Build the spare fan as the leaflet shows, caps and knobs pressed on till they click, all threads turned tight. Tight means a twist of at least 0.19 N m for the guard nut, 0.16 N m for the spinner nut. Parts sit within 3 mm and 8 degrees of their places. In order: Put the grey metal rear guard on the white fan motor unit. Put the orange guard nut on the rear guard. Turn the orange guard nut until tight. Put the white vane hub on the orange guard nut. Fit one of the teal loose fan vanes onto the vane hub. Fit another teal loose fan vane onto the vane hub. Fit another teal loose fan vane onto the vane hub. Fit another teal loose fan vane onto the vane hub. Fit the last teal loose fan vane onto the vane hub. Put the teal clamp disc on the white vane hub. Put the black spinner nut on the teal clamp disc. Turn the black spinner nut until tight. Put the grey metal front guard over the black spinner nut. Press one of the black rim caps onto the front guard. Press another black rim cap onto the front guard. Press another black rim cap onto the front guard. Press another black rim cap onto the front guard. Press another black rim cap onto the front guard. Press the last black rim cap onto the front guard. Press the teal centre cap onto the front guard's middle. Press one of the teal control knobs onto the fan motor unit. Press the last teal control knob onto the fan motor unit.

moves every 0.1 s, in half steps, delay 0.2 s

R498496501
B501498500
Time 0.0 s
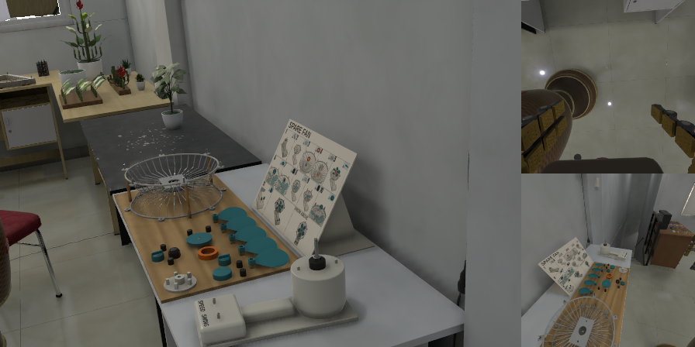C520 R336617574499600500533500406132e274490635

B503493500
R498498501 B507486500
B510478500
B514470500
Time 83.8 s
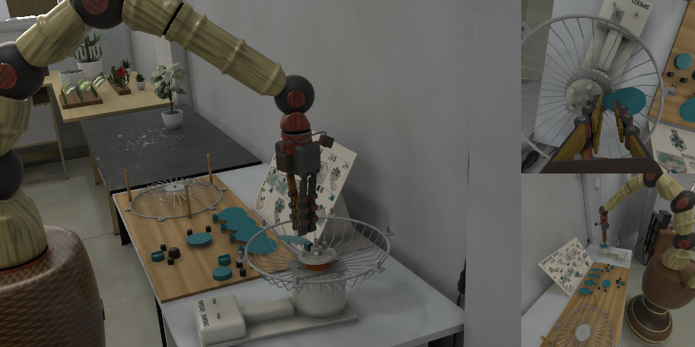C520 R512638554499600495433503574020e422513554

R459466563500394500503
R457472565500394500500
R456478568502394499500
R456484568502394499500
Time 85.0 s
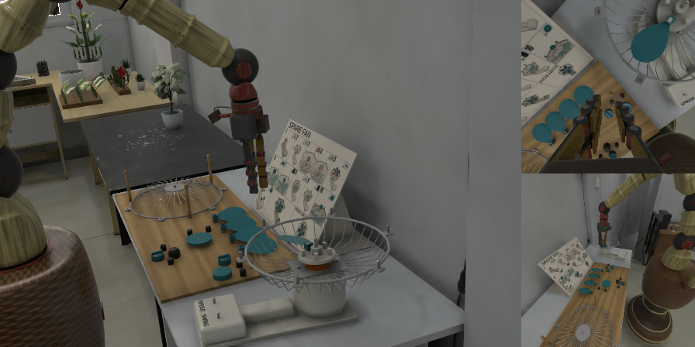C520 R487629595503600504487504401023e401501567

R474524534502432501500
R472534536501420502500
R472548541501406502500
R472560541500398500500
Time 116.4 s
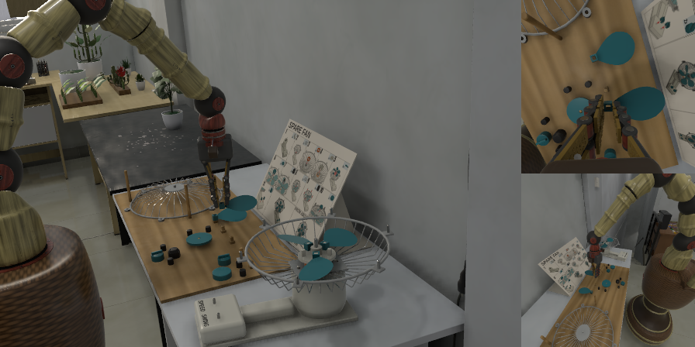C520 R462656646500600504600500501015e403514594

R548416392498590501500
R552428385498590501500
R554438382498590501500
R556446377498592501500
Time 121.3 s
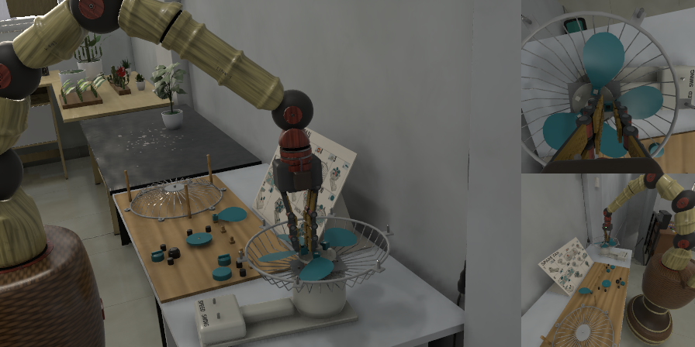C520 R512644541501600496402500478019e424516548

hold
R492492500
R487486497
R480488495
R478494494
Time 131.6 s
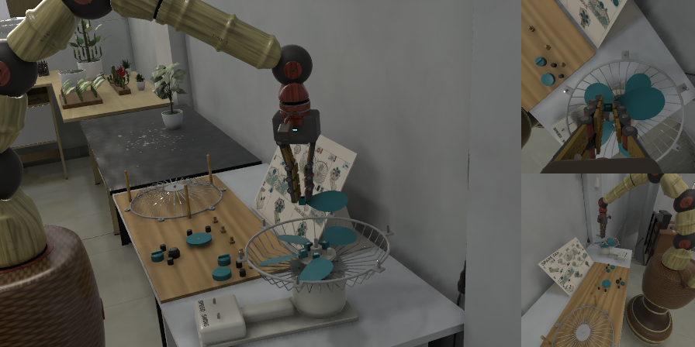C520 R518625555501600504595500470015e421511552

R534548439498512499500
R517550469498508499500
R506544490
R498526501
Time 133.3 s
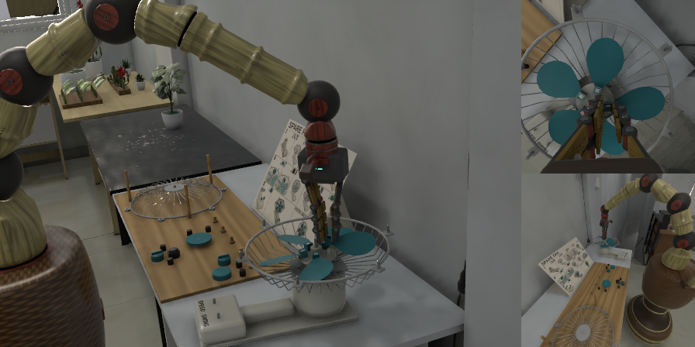C520 R526640540502600503592499461015e431521545

R496506501
R496506501499498498500
R498508501
R498508501
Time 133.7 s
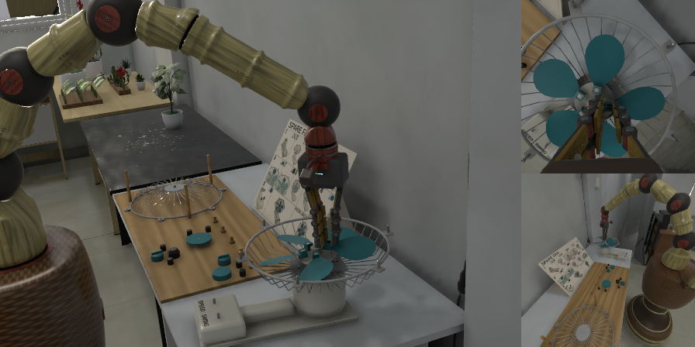C520 R525642540502600503592499461015e431522545

R498506501
hold
hold
hold
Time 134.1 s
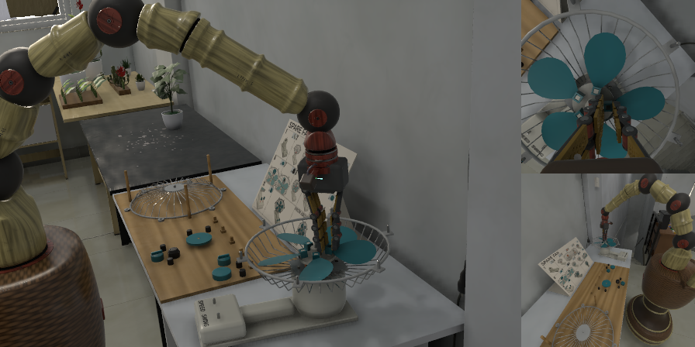C520 R526644540503600503592499461015e432522545

R499496502500500500505
hold
hold
R496496501
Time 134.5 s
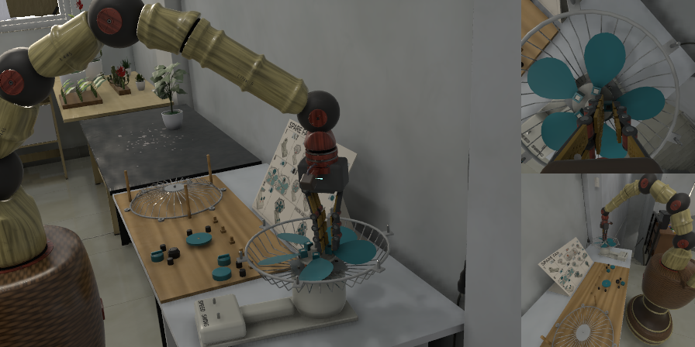C520 R526644540503600503592499461015e432523545

hold
hold
hold
hold
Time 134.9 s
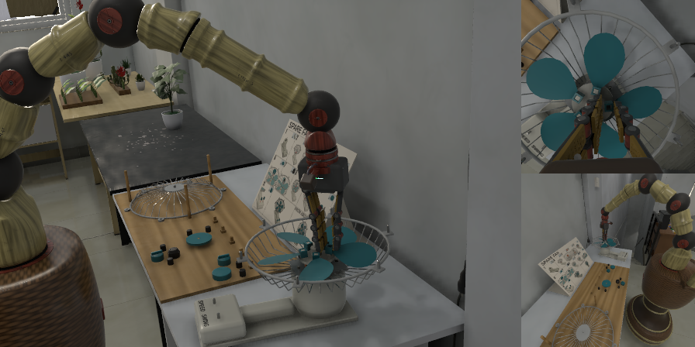C520 R526644540503600503592499461020e432522545

R502490499
R506486498
R514488496
R517496493
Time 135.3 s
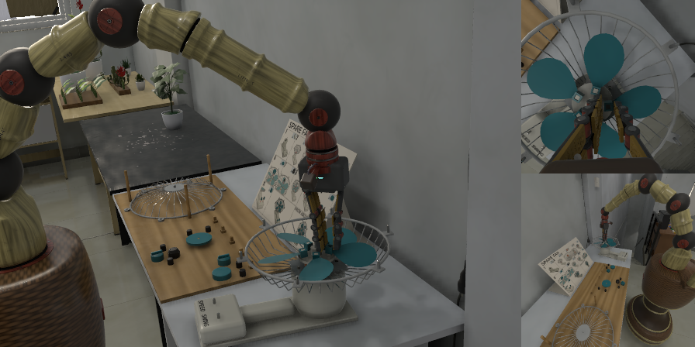C520 R526643540503600503592499461020e432522545

R515506494
R506510498
hold
hold
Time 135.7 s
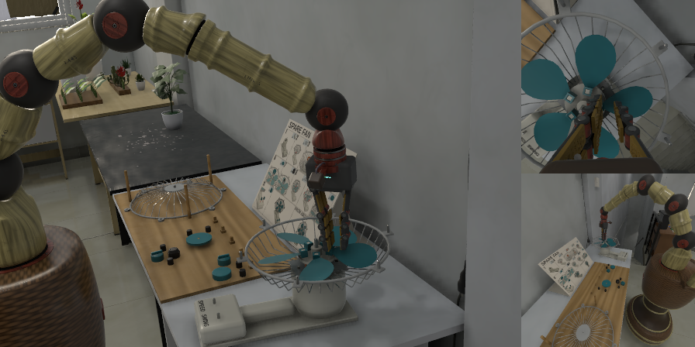C520 R529644538502600503592499461020e435525544

R496496501
hold
hold
R498498501
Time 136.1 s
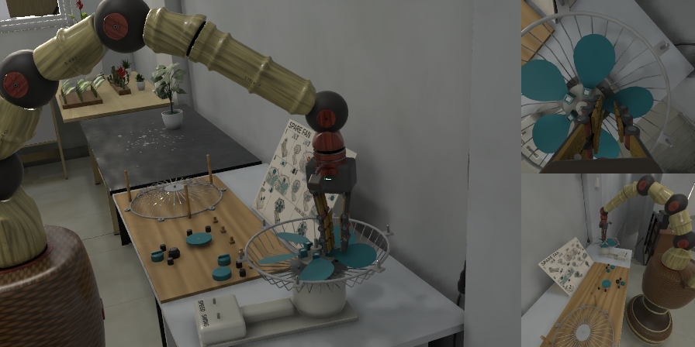C520 R529645539502600503592499461020e435525544

hold
R498498501
hold
hold
hold
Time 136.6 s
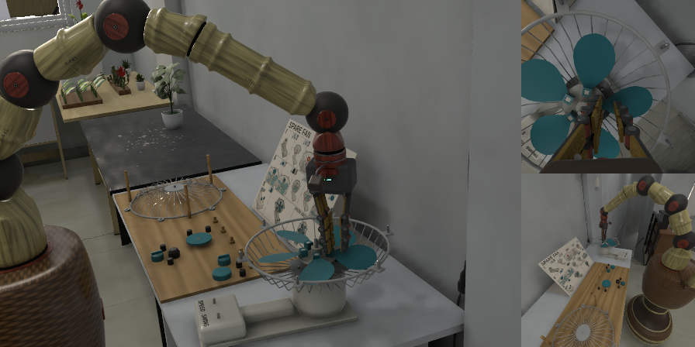C520 R529645539502600503592499461020e435525544

R496478501
R493460506500500500504
R482446519
R464446536500500500510
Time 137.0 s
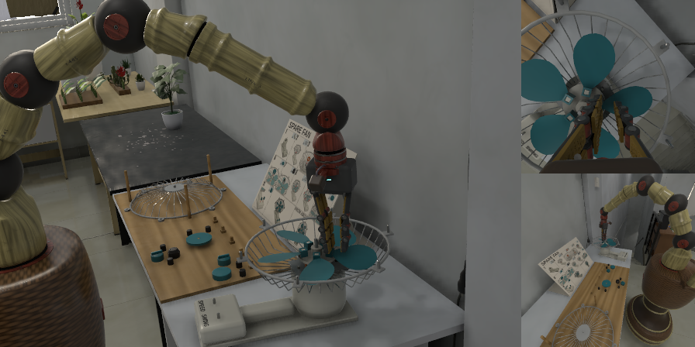C520 R529643538502600503592499461020e433524544

R444452562
R427460582498500501516
R414474595
R409482601499500502511
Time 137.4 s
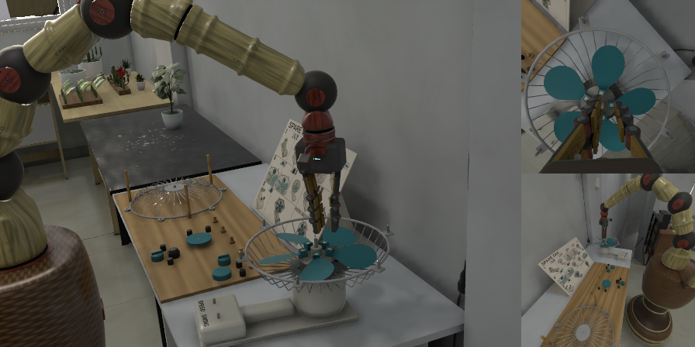C520 R522633547503600503592499461027e424514550

R406492604
R406498606501500502509
R406504606
R407508603501500502509
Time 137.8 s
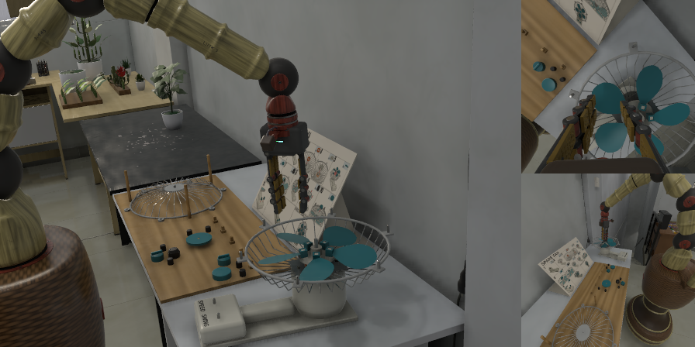C520 R503631568503600502592498461042e410505559

R407514603
R407518601501500504509
R409522601
R409526601501500504510
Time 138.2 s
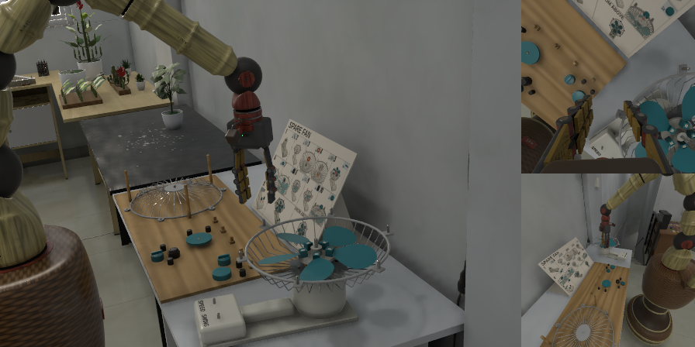C520 R487633586503600501592498461054e402502564

R411532600
R410538598501500502509
R414548595
R416554595501500502508
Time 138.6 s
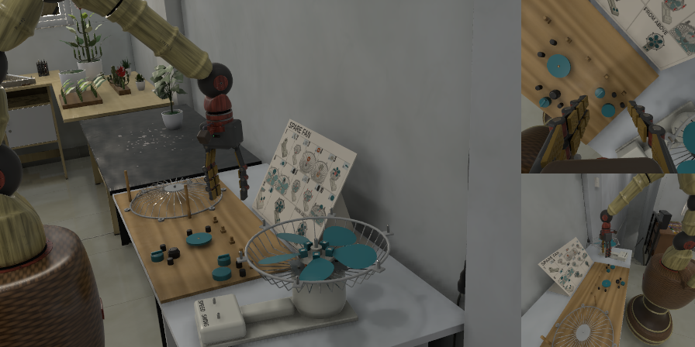C520 R467639610501600500592499461068e394501574

R420566588
R428572579501498502506
R446574560
R463566541502500501500
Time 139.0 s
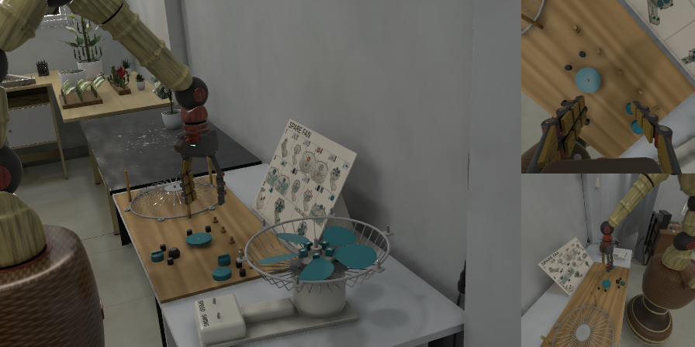C520 R450651628501600499592499461079e393506586

R481554522
R490542509502500501503
R497538503
R498538501
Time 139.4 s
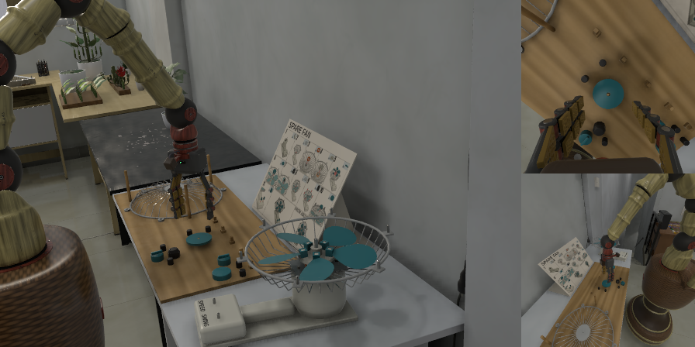C520 R443665636500600499592499462082e397512593

R498526501
hold
hold
hold
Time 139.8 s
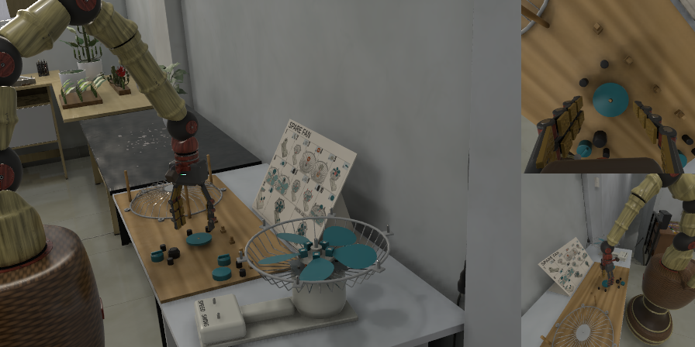C520 R443671637500600499592500462084e399515596

hold
hold
hold
R501496496
hold
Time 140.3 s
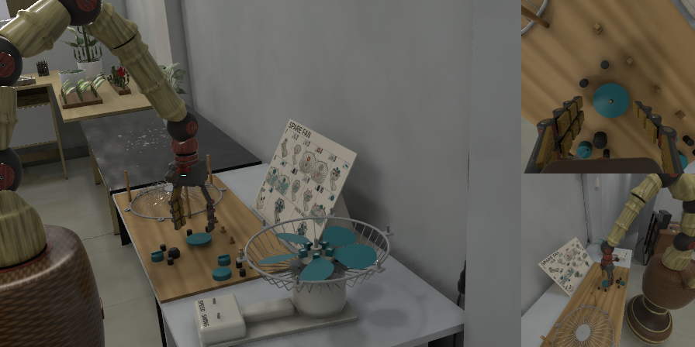C520 R443671637500600500592500462084e399515596

hold
hold
R503512497
R505528495
R505538495
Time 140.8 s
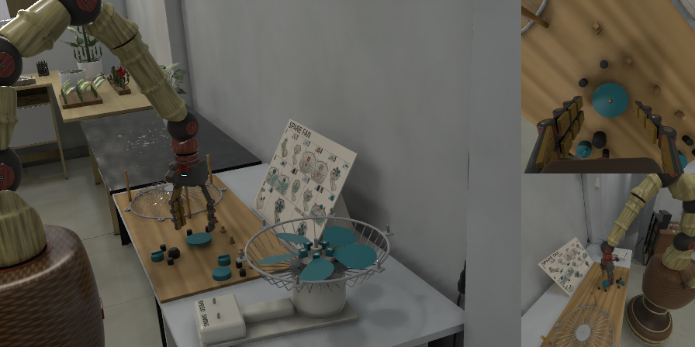C520 R443671637500600500592500462084e400516596

R503534497
R499520498
hold
hold
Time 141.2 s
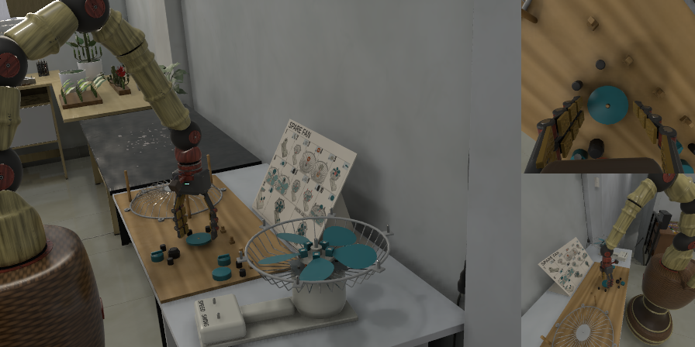C520 R444679636500600500592500462084e403520598

R499496498500500500460
R499498498500500500460
R499498498500500500460
hold
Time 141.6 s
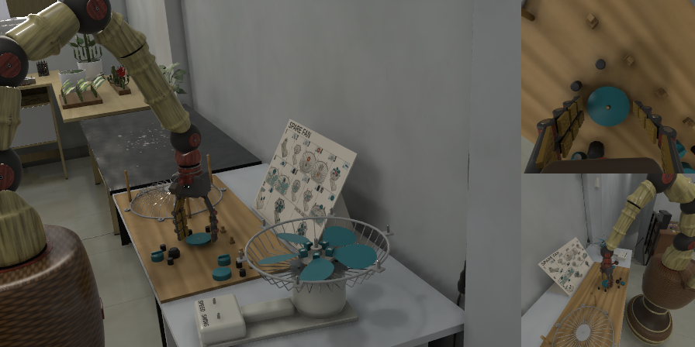C520 R444679636500600500592500462084e403520599

Re512496507
R499496498502500499460
R499496498502500499460
R499496498500500500490
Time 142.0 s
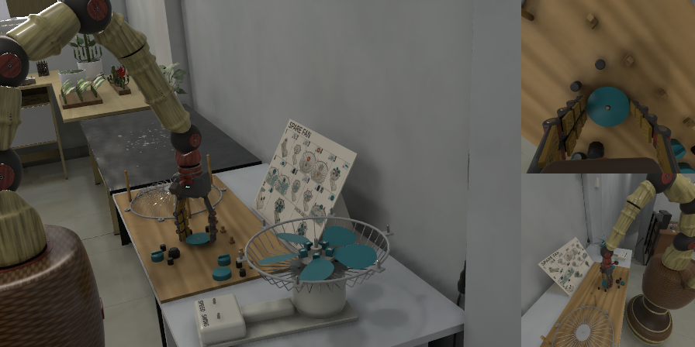C520 R444679636500600500592500462072e403520599

R499496498500500500490
R499496498500500500490
hold
hold
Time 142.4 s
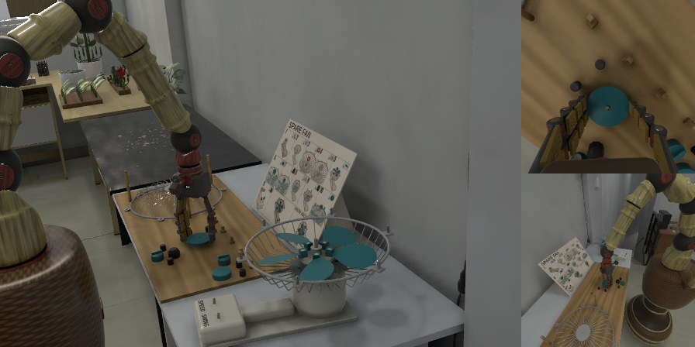C520 R444679636500600500592500462069e404520599

hold
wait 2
R499478498
R499460498
R501448496
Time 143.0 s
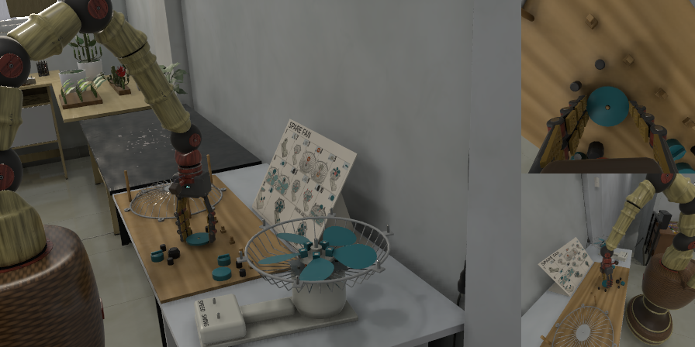C520 R444679636500600500592500462069e404520599

R500452492
R509444487
R515434477
R530416459
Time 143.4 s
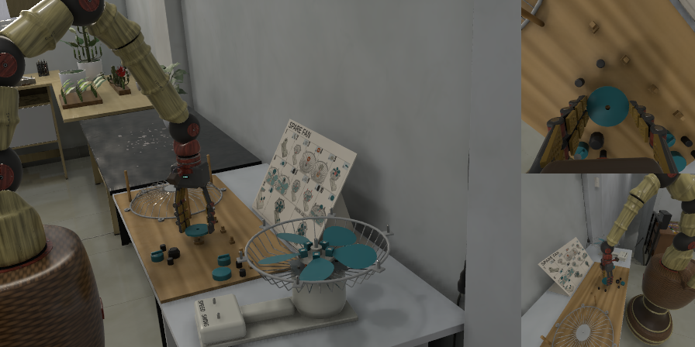C520 R445670635500600500592500462069e399513594

R544408441
R560406424
R569414411
R576424403
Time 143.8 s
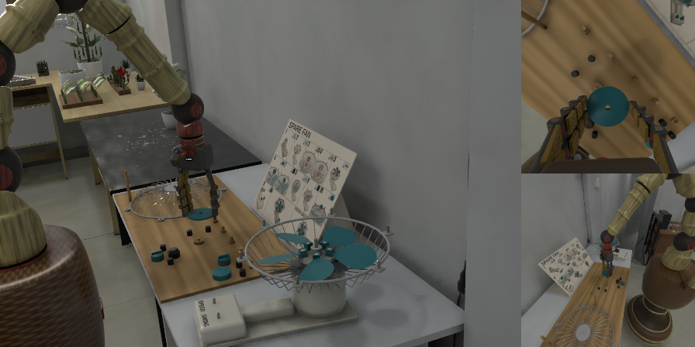C520 R452653627500600501592500462069e395505582

R579434398
R580442396
R584448395
R585456392
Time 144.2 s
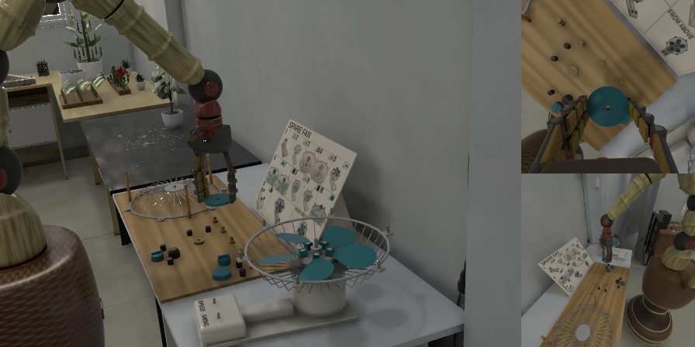C520 R467639608499600501592501462069e396500571

R587462390
R586466388
R586472388
R588478388
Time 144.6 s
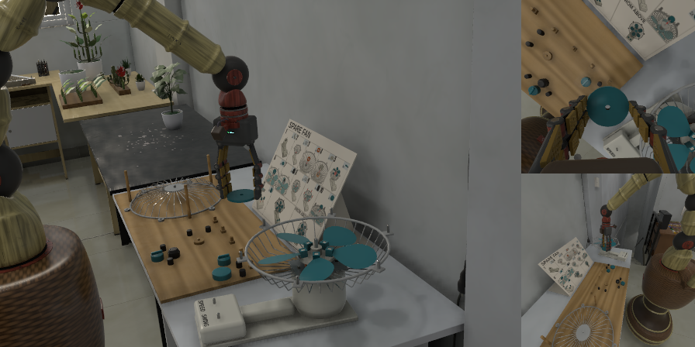C520 R484631586499600501592501462069e402501563

R588484388
R588492386
R586500388
R579514398
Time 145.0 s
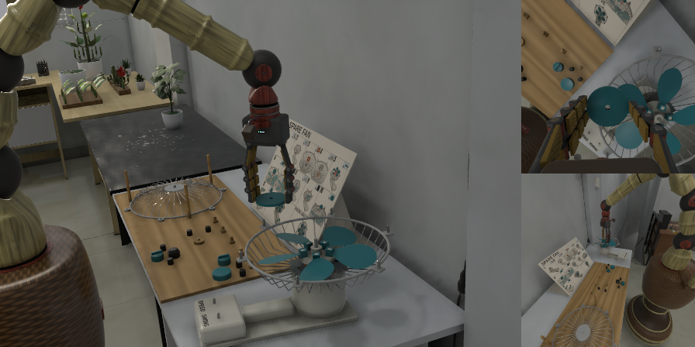C520 R500627567499600501592501462069e410504557

R567524416
R543532443
R523530469
R509532487
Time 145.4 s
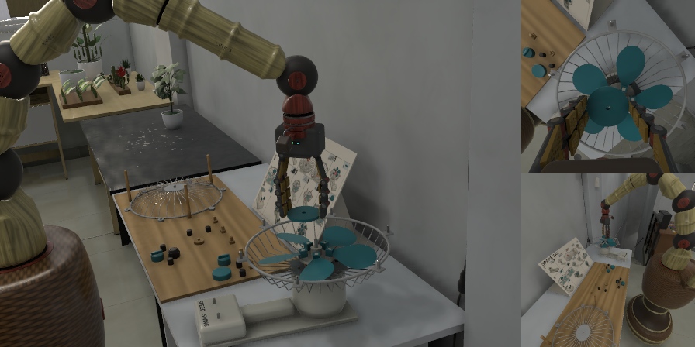C520 R517630545499600501592501462069e424514548

R503534497
R500526500
hold
hold
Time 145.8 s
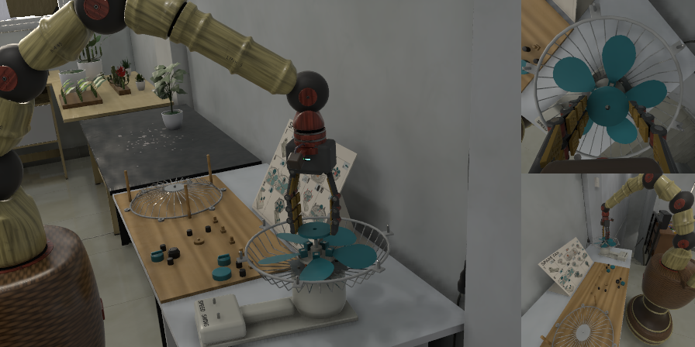C520 R519637542499600500592500462069e427517547

hold
hold
R497496503
R495496503
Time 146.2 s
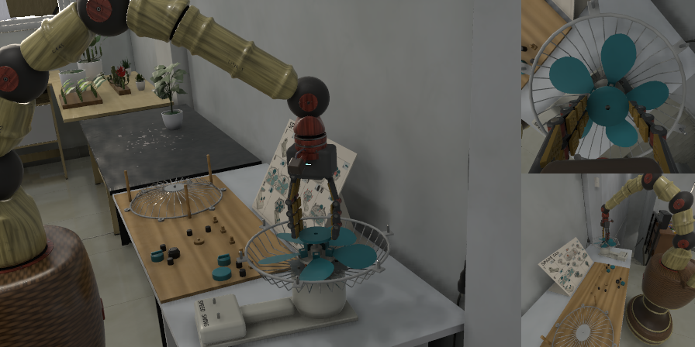C520 R519638542500600500592500462069e427517547

R495496503
hold
hold
hold
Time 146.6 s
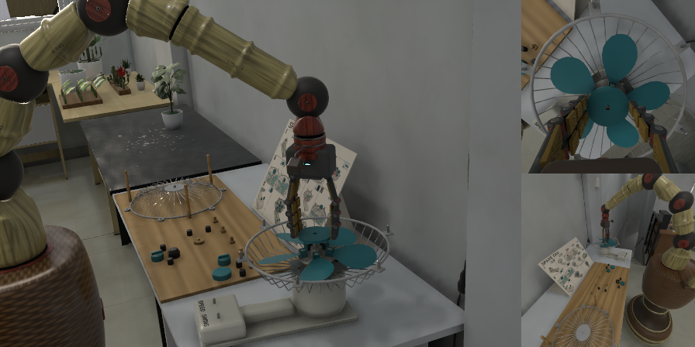C520 R519638542500600500592500462069e427517547

R499498502
R499502502
R499506502
R498508501
R498508501
R498508501
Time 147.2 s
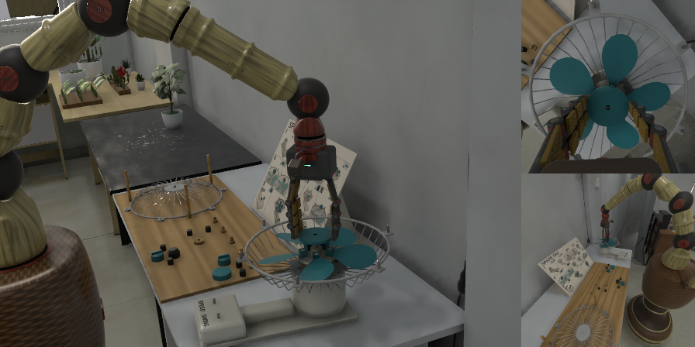C520 R519639543499600500592500462069e428518547

R496508501
R496508501
R496506501
R498506501
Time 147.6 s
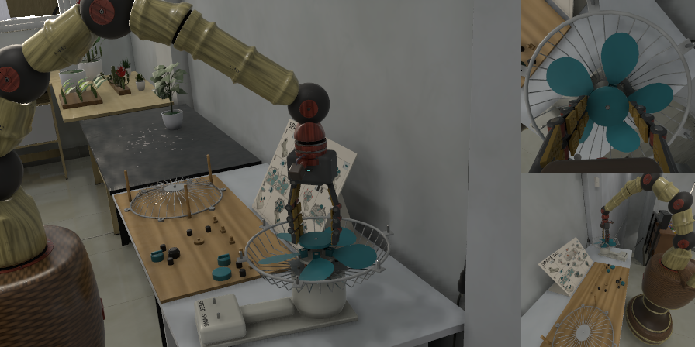C520 R519642543500600500592500462069e428519547

R498506501
R498508501
R498506501
hold
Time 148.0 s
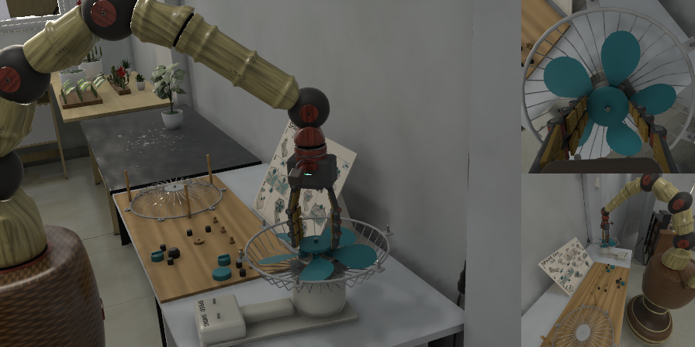C520 R519644543499600500592500462069e429520547

hold
R496498501500500500511
hold
hold
hold
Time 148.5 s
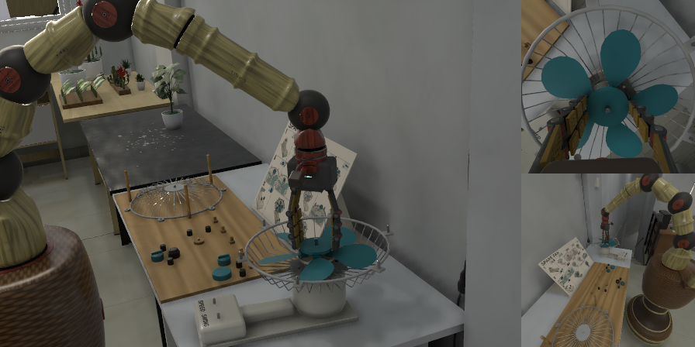C520 R519645542500600500592500462069e429520547

hold
hold
hold
R499496502
hold
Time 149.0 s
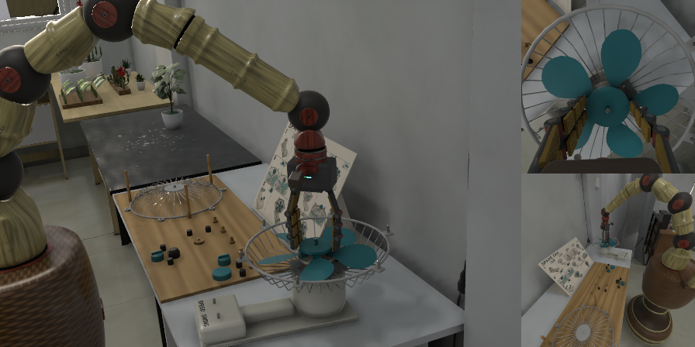C520 R519645542499600500592500462077e429520547

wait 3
R498482501
R496468501499502498500
R489458507499504498500
R477458516500508500495
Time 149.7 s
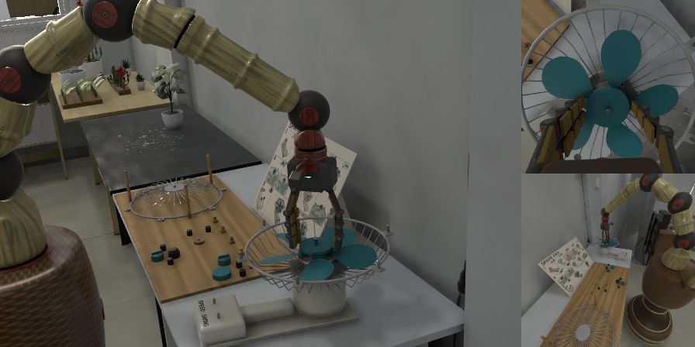C520 R519643543500600500592500462080e428518547

R456456537501514502500
R434456555500520500492
R411460571500524500500
R398470583500526500488
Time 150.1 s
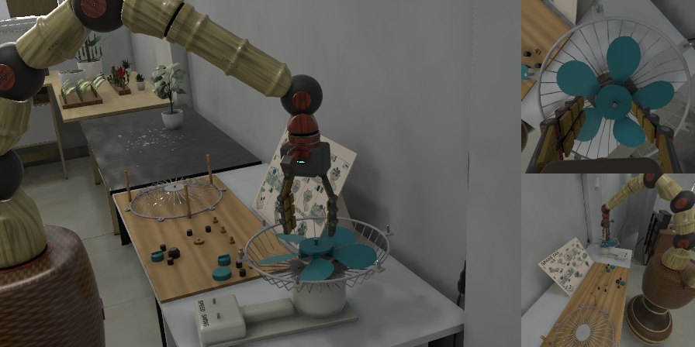C520 R514635547500600500589500455080e420511550

R393482587501528502500
R393492588501528502496
R393500588501528504500
R393506588502528501496
